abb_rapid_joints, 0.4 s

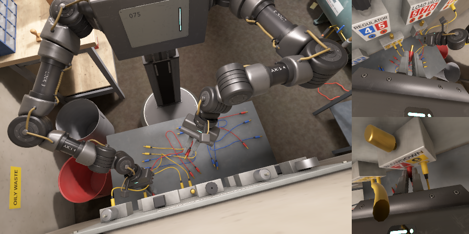R joints 73 36 -109 93 -18 -29 135, 628 -171 156, 59 33 -73, 1 -91 -40, 10. L joints 93 22 -86 117 -65 -24 141, 534 9 393, 45 -46 -76, -64 -76 9, 10. Torso joints 915. Base. Camera 649 -33 1078, -33 4 -94, 22 97 -4
T_ROB_R: MoveAbsJ [72.8,36.4,-108.8,93.4,-17.5,-28.8,135.2], vmax, fine, tool0;
T_ROB_R: g_MoveTo 10.4;
T_ROB_L: MoveAbsJ [93.1,22.4,-85.9,116.8,-65.3,-24.4,141.3], vmax, fine, tool0;
T_ROB_L: g_MoveTo 10.0;
Set_torso [914.9];
Set_base [0.0,0.0,0.0];

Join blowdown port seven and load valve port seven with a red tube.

T_ROB_R: MoveAbsJ [72.5,34.6,-108.9,88.6,-15.4,-27.5,134.3], vmax, fine, tool0;
T_ROB_R: g_MoveTo 0.0;
T_ROB_L: MoveAbsJ [92.5,22.4,-85.9,115.0,-64.6,-23.8,139.4], vmax, fine, tool0;
T_ROB_L: g_MoveTo 0.0;
